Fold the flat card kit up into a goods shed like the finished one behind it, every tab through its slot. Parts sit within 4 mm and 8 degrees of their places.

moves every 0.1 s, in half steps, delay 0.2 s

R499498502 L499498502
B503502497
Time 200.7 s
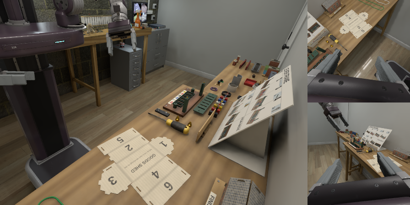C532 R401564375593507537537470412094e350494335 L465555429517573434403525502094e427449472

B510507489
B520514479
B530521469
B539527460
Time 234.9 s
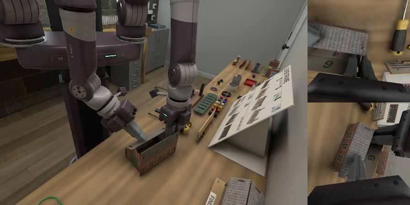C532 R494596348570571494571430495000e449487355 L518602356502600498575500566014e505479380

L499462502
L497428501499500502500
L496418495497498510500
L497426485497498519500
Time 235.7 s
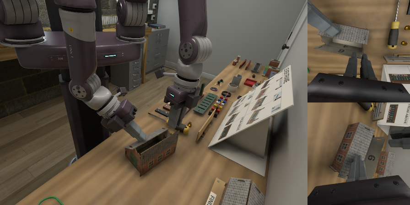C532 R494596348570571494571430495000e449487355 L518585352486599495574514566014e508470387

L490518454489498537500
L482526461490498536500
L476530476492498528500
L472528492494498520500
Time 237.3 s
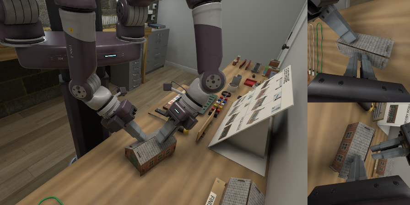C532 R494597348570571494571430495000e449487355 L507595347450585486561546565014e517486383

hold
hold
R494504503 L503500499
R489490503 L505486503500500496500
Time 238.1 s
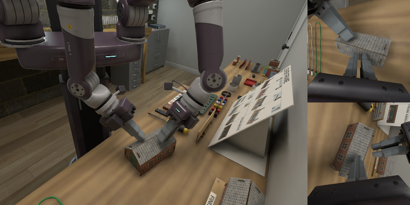C532 R492592348569572494572431494000e446480355 L510592348455588488563541566017e514478386

R466438505500500500540 L531440523509500462540
R471442503502500501540 L532444521509500462500
R474448502502500501519 L530448520509500466500
R478458502 L523456517508500472500
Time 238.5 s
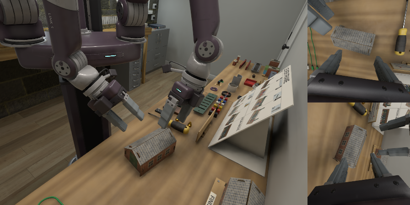C532 R484579350569572494572430494086e438468358 L517580354480598493571520567094e506464392

R487476502 L513472509504500484500
L503490504501500494500
R499498502
L500500500
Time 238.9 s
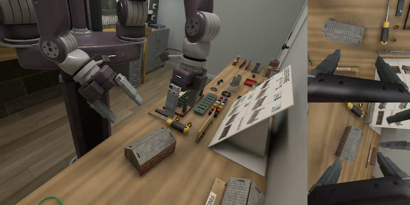C532 R481572350569572494572431494094e433462359 L521572357496600496573506568094e502459395

hold
hold
hold
hold
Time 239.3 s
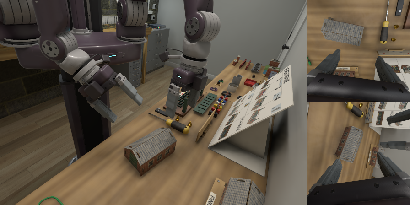C532 R481572350569572495572431494094e433462359 L521572357496600497573505568094e502459394

hold
hold
hold
hold
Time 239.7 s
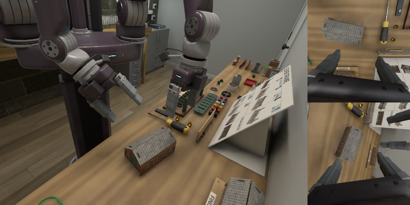C532 R481572350569572495572431494094e433462359 L521572357496600497573505568094e502459394

hold
hold
hold
hold
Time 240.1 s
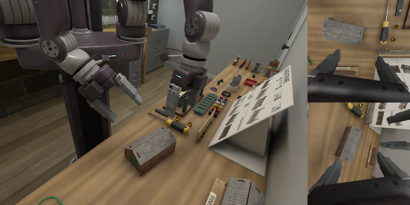C532 R481572350569572495572431494094e433462359 L521572357496600497573505568094e502459394

done
